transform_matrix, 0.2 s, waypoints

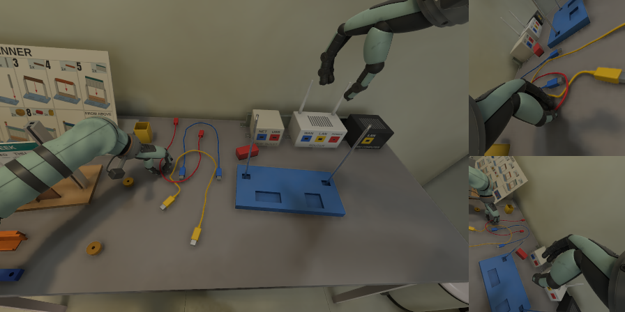R 430 -261 1121, 1 0 -100, 99 12 1, 34, tips 12 16 104, 18 62 106, 3 63 105. L 613 45 777, 0 0 -100, -33 94 0, 8, tips 13 -30 103, 18 -50 105, 4 -52 105. Base. Camera 218 -27 1247, 63 -25 -73, -29 -96 8
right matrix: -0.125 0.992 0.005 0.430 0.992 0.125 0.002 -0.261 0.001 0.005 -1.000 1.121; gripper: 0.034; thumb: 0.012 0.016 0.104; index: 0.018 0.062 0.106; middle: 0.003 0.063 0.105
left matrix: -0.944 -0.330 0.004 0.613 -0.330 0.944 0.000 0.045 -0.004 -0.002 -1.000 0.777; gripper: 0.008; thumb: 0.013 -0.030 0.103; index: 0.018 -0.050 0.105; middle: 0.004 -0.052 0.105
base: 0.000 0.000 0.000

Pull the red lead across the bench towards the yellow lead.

right matrix: -0.115 0.993 -0.001 0.429 0.993 0.115 0.004 -0.262 0.004 -0.001 -1.000 1.121; index: 0.018 0.062 0.105
left gripper: 0.007; thumb: 0.013 -0.029 0.104; index: 0.018 -0.051 0.104
